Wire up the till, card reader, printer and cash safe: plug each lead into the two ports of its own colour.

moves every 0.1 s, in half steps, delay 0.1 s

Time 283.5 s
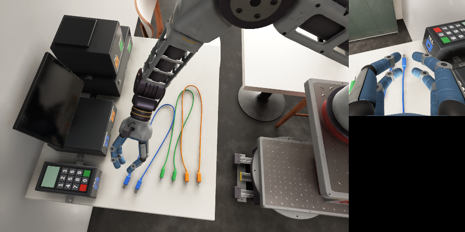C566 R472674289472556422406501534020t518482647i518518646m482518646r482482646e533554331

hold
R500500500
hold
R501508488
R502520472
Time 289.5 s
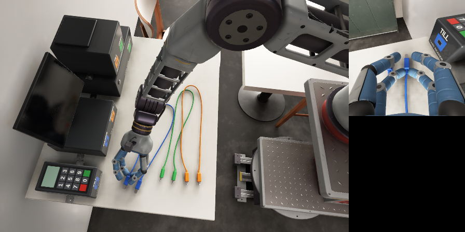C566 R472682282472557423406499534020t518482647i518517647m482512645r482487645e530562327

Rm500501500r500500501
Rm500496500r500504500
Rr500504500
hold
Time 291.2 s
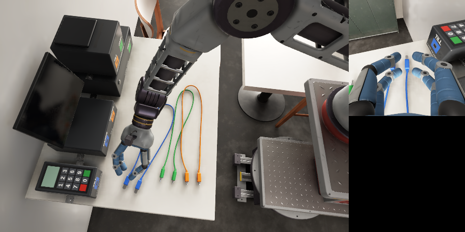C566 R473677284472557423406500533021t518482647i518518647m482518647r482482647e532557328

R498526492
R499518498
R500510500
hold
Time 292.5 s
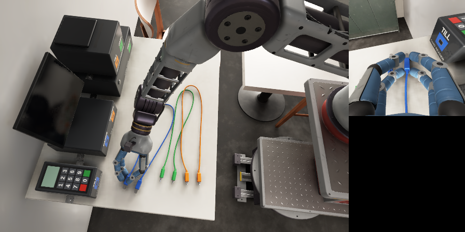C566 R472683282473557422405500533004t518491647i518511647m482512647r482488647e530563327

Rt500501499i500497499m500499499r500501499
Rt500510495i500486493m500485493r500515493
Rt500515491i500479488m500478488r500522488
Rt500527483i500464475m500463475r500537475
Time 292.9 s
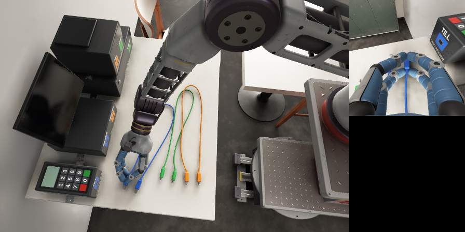C566 R472683282473557422405500533000t518494647i518507646m482509646r482491647e530563327

Rt500536471i500452456m500451456r500549456
R500494500i500453456r500549456
R500488500r500548456
R500478500
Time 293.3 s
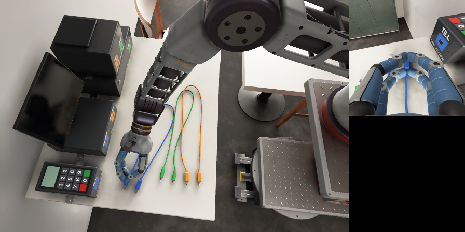C566 R472683282473557422405500533000t518497645i518506645m482508646r482492646e530562327

R500470500
R500462500
R500462500
R500476500
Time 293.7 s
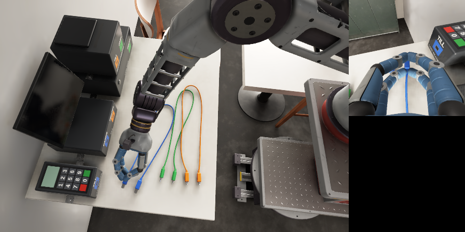C566 R473677282473557422406500533000t518497645i518506645m482508646r482492646e532557327

R500492500
hold
hold
Rt500519487i500466476
Rt500485501i500507501
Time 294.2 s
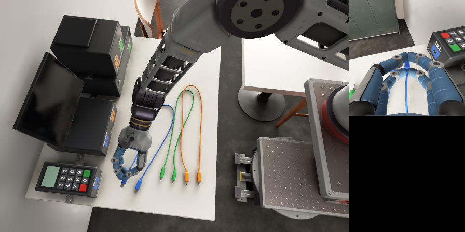C566 R472674282473557422405500533000t518497645i518506645m482508646r482492646e533555326

Rt500480502
hold
hold
hold
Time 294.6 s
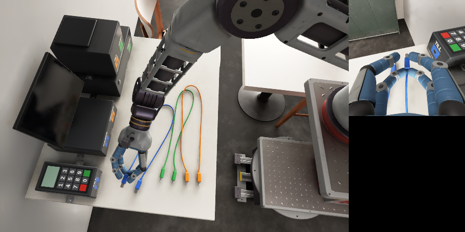C566 R472674282473557422405500533017t518479647i518512646m482508646r482492646e533555327

hold
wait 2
R497488504497510490500
R496478506495518480500
R496476511494522474500
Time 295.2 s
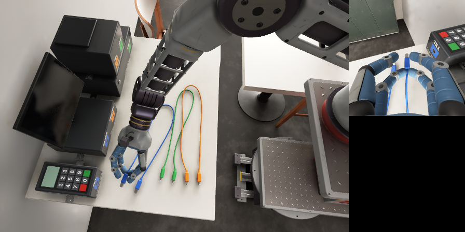C566 R472672282472557423407505537019t518477647i518513646m482508646r482492646e533554327

R497484513493524472500
R496486515491526473500
R497490517489526474500
R499494521489526474500
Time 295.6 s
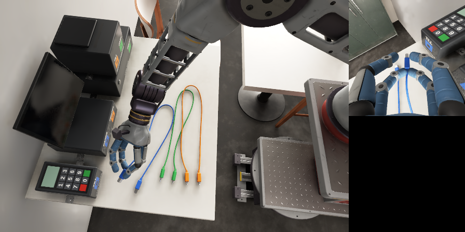C566 R471669285470558424418525552019t518477647i518513646m482508646r482492646e535550327

R500496522487526475500
R500496522486528476500
R499498521486528476500
R499498521484526477500
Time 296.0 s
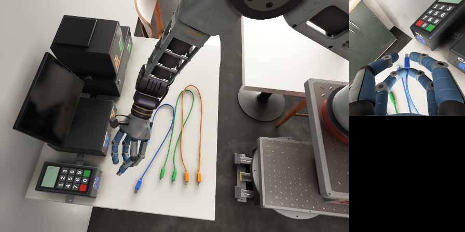C566 R471668290466557425436544563019t518477647i518513646m482508646r482492646e536549330

R500500522482526478500
R502500521482526478500
R503500519483528479500
R503500519481528480500
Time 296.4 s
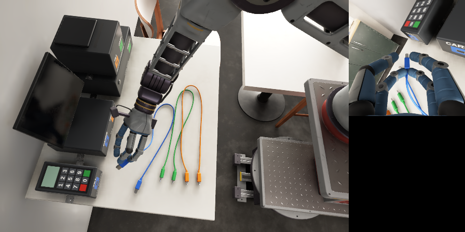C566 R471667294461553425457562566019t518477647i518513646m482508646r482492646e536549334

R504500521479528481500
R504502521479528484500
R503502519478528484500
R505502520478528484500
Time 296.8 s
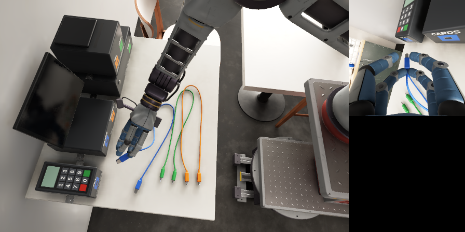C566 R471667298452548426480576562019t518477647i518513646m482508646r482492646e536550337

R505500520478528487500
R505500520476528488500
R505502518476528488500
R507502519477528489500
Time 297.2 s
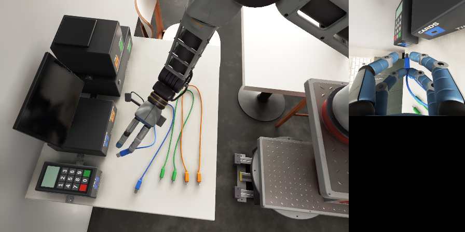C566 R472667303442541430500586550019t518477647i518513646m482508646r482492646e536552340

R507502519475528490500
R507502519476528492500
R507502519474528493500
R507502519474528493500
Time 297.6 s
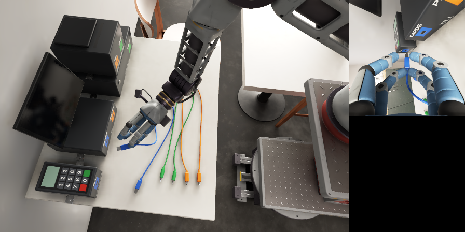C566 R473668307431534436515593533019t518477647i518513646m482508646r482492646e536554342

R505504518475530495500
R504506516476530496500
R502510517476528496500
R496514515477524498500
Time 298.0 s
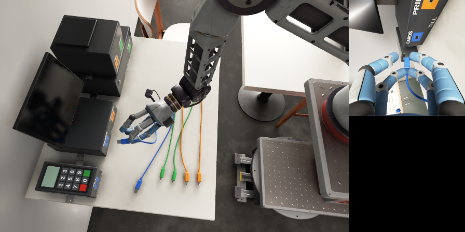C566 R474668311419525447523597511019t518477647i518513646m482508646r482492646e534558343

R490516512482520500500
R482522509491512500500
R477524507
R483518506
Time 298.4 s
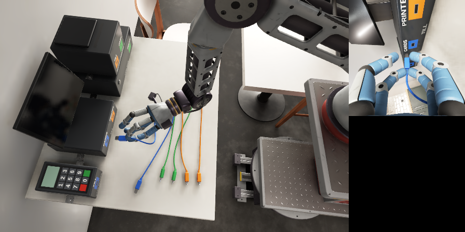C566 R471672314414521454525597498019t518477647i518513646m482508646r482492646e532565342

hold
R498500501500502500500
hold
hold
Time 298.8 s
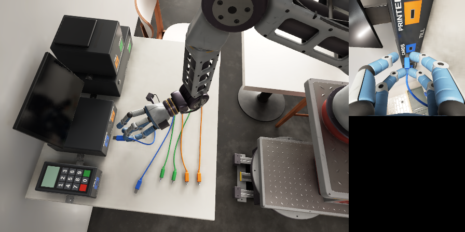C566 R469674315413521455525597497019t518477647i518513646m482508646r482492646e531567342

R494508496500498500500
R486516494
R481518494500498500500
R484514495
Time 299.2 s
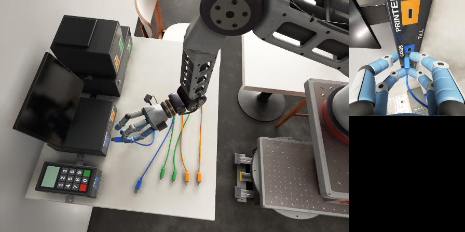C566 R467676314414521454525597498019t518477647i518513646m482508646r482492646e531569341

R486510498
R488506499
R491504500
R493504499
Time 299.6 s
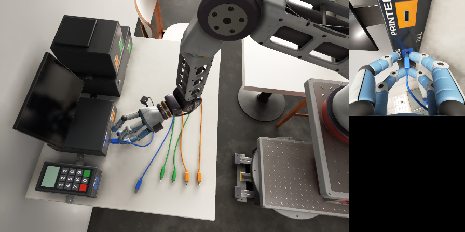C566 R465678313414521453524597498019t518477647i518513646m482508646r482492646e530571340

R494502501
R494502501
R496500500
R497500499
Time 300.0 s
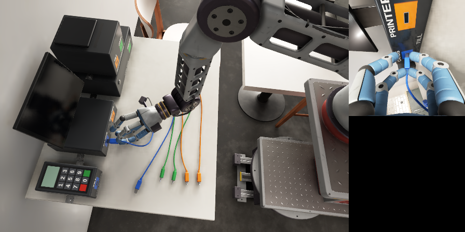C566 R463678314414521453525597498019t518477647i518513646m482508646r482492646e530572340

R497500499
R496500502
hold
R494502501
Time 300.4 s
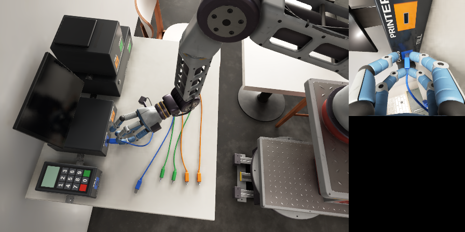C566 R463678314414521453525597498019t518477647i518513646m482508646r482492646e530572340

R489502501
R487502502
R486502503500502500500
R486502503
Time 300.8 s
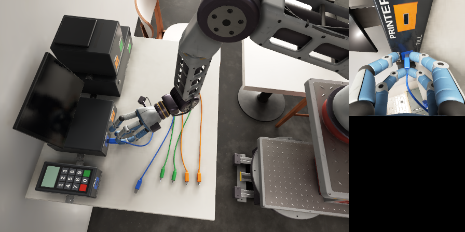C566 R463678314414521453525597498019t518477647i518513646m482508646r482492646e530573341

R486502503
hold
hold
hold
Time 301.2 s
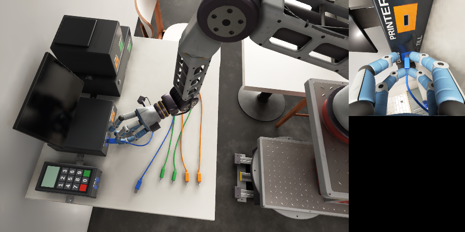C566 R462678314414521453525597498019t518477647i518513646m482508646r482492646e530573341

R489502501503504501500
R488504499508502507500
R487504500514500515500
R487504500521500519500
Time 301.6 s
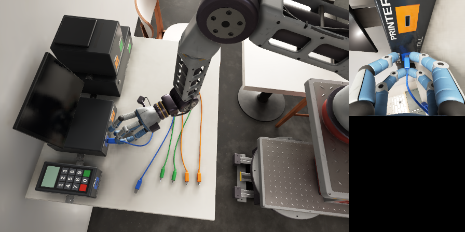C566 R462679314414519453521598501019t518477647i518513646m482508646r482492646e530573340

R487500500524500517500
R487498500528500511500
R487496500527500509500
R487496500518500504500
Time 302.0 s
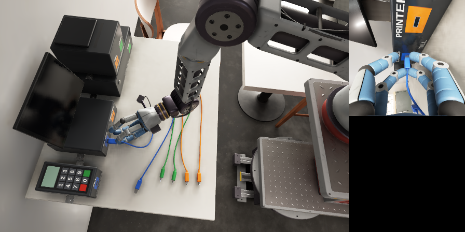C566 R462679314413519455512598518019t518477647i518513646m482509646r482492646e529575340

R487496500508502503500
hold
hold
R481496503
R475496504504504503500
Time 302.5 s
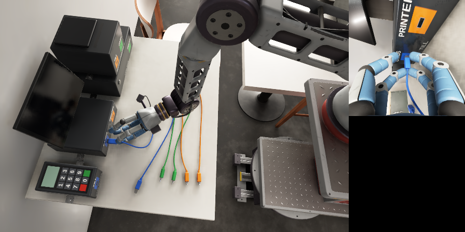C566 R462679314413520455511597522019t518477647i518513646m482509646r482492646e529573340

R470496506
R466494508502506504500
R461494511
R456494511502508504500
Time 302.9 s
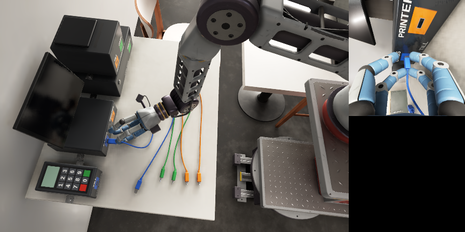C566 R462679314413520455511597522019t518477647i518513646m482509646r482493645e530574340

R453492513503510505500
R455490513
hold
R457490513t500500499
R470492508502506504500
